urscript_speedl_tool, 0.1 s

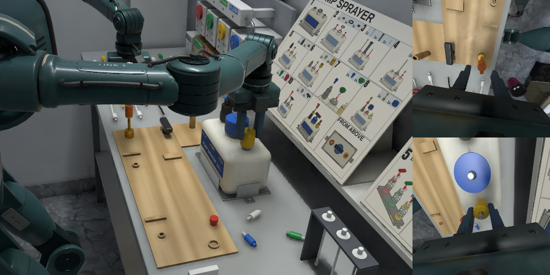R 138 532 942, 0 100 -1, 93 0 36, 32. L -175 556 1156, -1 100 1, -97 0 -23, 46. Base. Camera 689, 4 50 86, 100 -7 0

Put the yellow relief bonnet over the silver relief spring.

speedl(in_tool([0.000, 0.000, 0.000, 0.01, -0.02, 1.85]), a=5) # right
rq_move(202) # right
speedl(in_tool([0.000, 0.000, 0.000, 0.00, 0.00, 0.00]), a=5) # left
rq_move(149) # left
set_base([0.000, 0.000, 0.00])
